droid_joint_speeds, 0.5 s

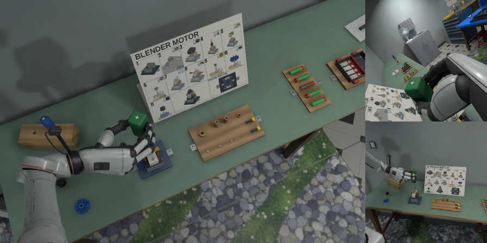R joints -24 28 103 142 -101 57, 671 -30 1075, 74 -53 -42, -58 -82 0, 35, tips 21 38 176, 33 94 178, 9 95 178, -14 61 79, -31 59 72. Torso joints 527. Base. Camera 302 -98 1928, 39 -7 -92, -17 -99 0

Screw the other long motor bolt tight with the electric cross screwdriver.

[0.00, 0.01, -0.02, 0.02, -0.01, 0.02, 0.85, -0.001, 0.000, -0.002, 0.002, 0.002, 0.000, 0.000, 0.000, 0.000, 0.000, 0.000, 0.000, 0.000, 0.000, 0.000, 0.000, 0.000, 0.000, 0.000]
